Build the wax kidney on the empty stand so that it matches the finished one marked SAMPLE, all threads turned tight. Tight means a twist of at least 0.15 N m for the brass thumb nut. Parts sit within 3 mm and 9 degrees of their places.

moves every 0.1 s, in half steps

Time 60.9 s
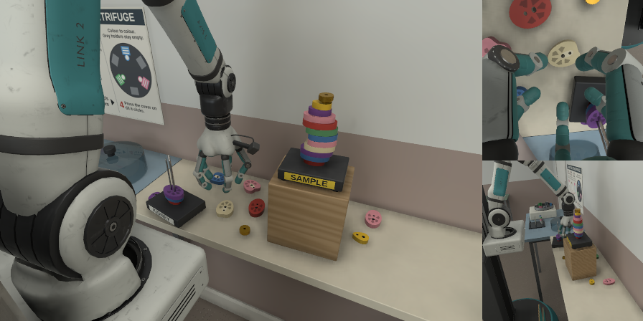C531 R486608406499600499400499495065t500458647i538488646m523532646r477532646l462487646e461471341

R507540488503492500500
R505538491501494498500
R504530495
R503518497
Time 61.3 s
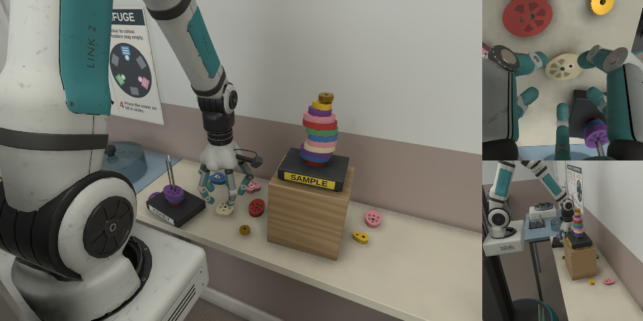C531 R487616405500600500400500491068t500458647i540487647m525534647r475534647l460487647e464473346

hold
hold
R500500497
R500512497
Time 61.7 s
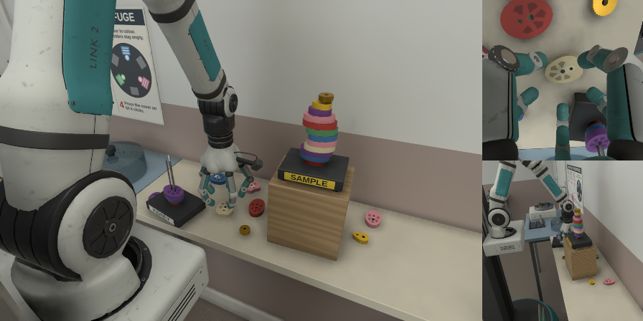C531 R487617405500600500400500491068t500458647i540487647m525534647r475534647l460487647e464474347

R500526497
R500536497
R500540497
R500532497
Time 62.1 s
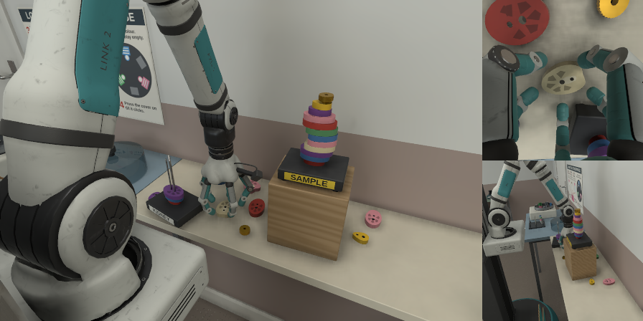C531 R487626404500600499400500491068t500458647i540487647m525534647r475534647l460487647e466477353

R500520497
R501508498
hold
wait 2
Rt500504500i496501500m497497500r502497500l503501500
